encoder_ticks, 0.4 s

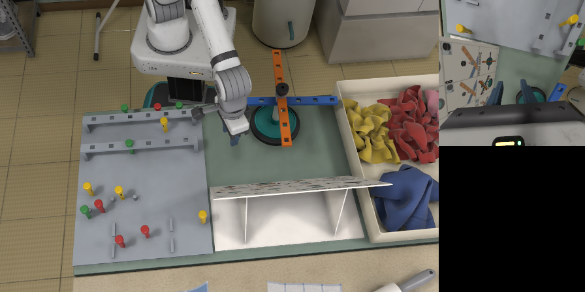R joints -30 24 93 1 64 89, 531 270 188, -1 1 -100, -86 -51 0, 37. Torso joints 470. Camera 1157 313 1208, -50 -6 -87, -13 99 1
1711,2318,3101,2054,2776,3057,37,470

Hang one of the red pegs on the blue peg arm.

1810,2406,3003,2048,2782,2918,37,470
